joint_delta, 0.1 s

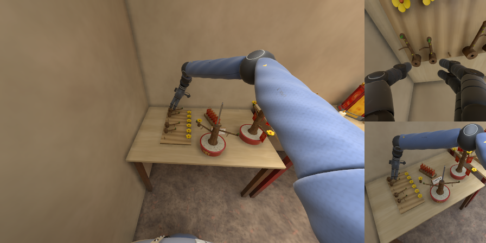R joints 99 5 -119 56 -47 30 -12, 1027 114 131, 10 37 -92, -96 27 1, 65, tips 0 -45 177, 15 43 178, -15 43 178. Torso joints 557. Base. Head 3 41. Camera 142 1 720, 75 4 -66, 5 -100 0

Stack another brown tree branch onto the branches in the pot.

R466437470378520553449501t500500500i500500500m500500500 B500500500
